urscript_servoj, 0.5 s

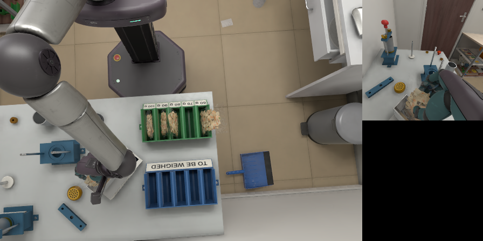R joints 8 66 16 84 101 -61 3, 611 -117 197, 42 -20 -89, -41 -91 1, 31, tips 15 23 124, 21 68 125, 4 69 125, -13 66 122, -28 68 109. Torso joints 859. Base. Camera 522 196 1037, -10 1 -99, 6 100 0
servoj([0.1328, 1.1574, 0.2841, 1.4685, 1.7595, -1.0680, 0.0600])
rq_move(172)
set_thumb([0.015, 0.023, 0.124])
set_index([0.021, 0.068, 0.125])
set_middle([0.004, 0.069, 0.125])
set_ring([-0.013, 0.066, 0.122])
set_little([-0.028, 0.068, 0.109])
set_torso([0.859])
set_base([0.000, 0.000, 0.0000])

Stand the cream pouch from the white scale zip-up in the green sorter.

servoj([0.1214, 1.1776, 0.2890, 1.4337, 1.7677, -1.0789, 0.0489])
rq_move(189)
set_thumb([0.015, 0.028, 0.124])
set_index([0.021, 0.065, 0.125])
set_middle([0.004, 0.065, 0.126])
set_ring([-0.013, 0.064, 0.122])
set_little([-0.028, 0.066, 0.109])
set_base([0.000, 0.000, -0.0001])
